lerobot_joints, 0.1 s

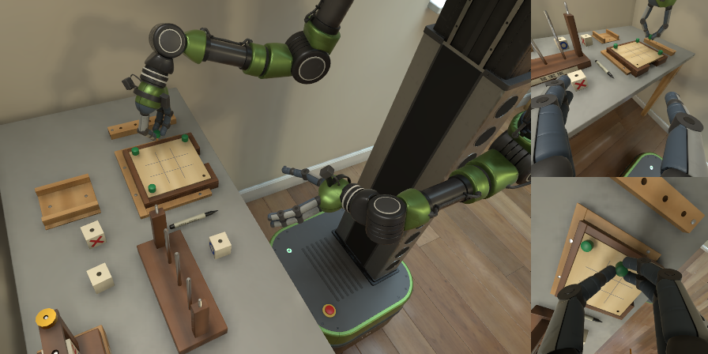R joints 16 10 96 30 -79 131, 562 -308 884, 0 -1 -100, -84 -55 0, 8, tips 0 -13 144, 12 13 146, -12 12 146. L joints -5 -27 112 74 -79 12, 386 14 909, 69 -62 -38, -67 -74 0, 126, tips 0 75 145, 12 -74 147, -12 -74 147. Torso joints 671. Base. Camera 773 447 1619, -40 -52 -75, -86 50 11
{"right_j1.pos": 16.4, "right_j2.pos": 9.6, "right_j3.pos": 96.5, "right_j4.pos": 29.6, "right_j5.pos": -79.0, "right_j6.pos": 131.4, "right_grip.pos": 6, "right_thumb_x.pos": 0.0, "right_thumb_y.pos": -12.8, "right_thumb_z.pos": 144.5, "right_index_x.pos": 11.5, "right_index_y.pos": 12.9, "right_index_z.pos": 145.7, "right_middle_x.pos": -11.5, "right_middle_y.pos": 12.0, "right_middle_z.pos": 146.4, "left_j1.pos": -4.6, "left_j2.pos": -27.3, "left_j3.pos": 112.0, "left_j4.pos": 74.0, "left_j5.pos": -78.5, "left_j6.pos": 12.4, "left_grip.pos": 100, "left_thumb_x.pos": 0.0, "left_thumb_y.pos": 75.2, "left_thumb_z.pos": 145.4, "left_index_x.pos": 11.5, "left_index_y.pos": -74.1, "left_index_z.pos": 146.5, "left_middle_x.pos": -11.5, "left_middle_y.pos": -74.1, "left_middle_z.pos": 146.5, "t1.pos": 670.8, "forward.pos": 0.0, "left.pos": 0.0, "turn_left.pos": 0.0}

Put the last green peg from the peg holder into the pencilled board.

{"right_j1.pos": 8.2, "right_j2.pos": 1.8, "right_j3.pos": 105.8, "right_j4.pos": 25.7, "right_j5.pos": -76.8, "right_j6.pos": 139.4, "right_grip.pos": 0, "right_thumb_x.pos": 0.0, "right_thumb_y.pos": -6.3, "right_thumb_z.pos": 142.2, "right_index_x.pos": 11.5, "right_index_y.pos": 9.2, "right_index_z.pos": 144.6, "right_middle_x.pos": -11.5, "right_middle_y.pos": 6.0, "right_middle_z.pos": 144.3, "left_j1.pos": -4.6, "left_j2.pos": -27.3, "left_j3.pos": 112.0, "left_j4.pos": 74.0, "left_j5.pos": -78.6, "left_j6.pos": 12.4, "left_grip.pos": 100, "left_thumb_x.pos": 0.0, "left_thumb_y.pos": 75.2, "left_thumb_z.pos": 145.4, "left_index_x.pos": 11.5, "left_index_y.pos": -74.1, "left_index_z.pos": 146.5, "left_middle_x.pos": -11.5, "left_middle_y.pos": -74.1, "left_middle_z.pos": 146.5, "t1.pos": 670.8, "forward.pos": -0.1, "left.pos": 0.2, "turn_left.pos": 0.0}
